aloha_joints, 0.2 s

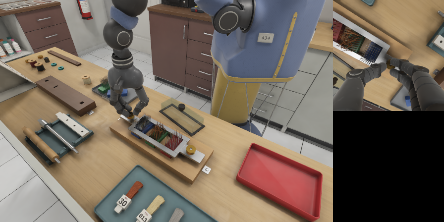R joints -8 135 -14 117 -47 29 -137, 546 -634 84, 0 -1 -100, -13 -99 1, 8, tips 0 -16 176, 15 14 178, -15 14 177. Torso joints 495. Base. Camera 1036 -486 512, -75 -3 -66, -3 100 -1
[-0.146, 2.364, -0.243, 2.038, -0.826, 0.502, -2.383, 0.05, 0.000, -0.016, 0.176, 0.015, 0.014, 0.178, -0.015, 0.014, 0.177, 0.495, 0.000, 0.000, 0.000]

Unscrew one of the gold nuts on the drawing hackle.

[-0.163, 2.389, -0.286, 2.045, -0.755, 0.503, -2.799, 0.15, 0.000, -0.017, 0.176, 0.015, 0.027, 0.184, -0.015, 0.031, 0.183, 0.494, 0.000, 0.000, 0.000]
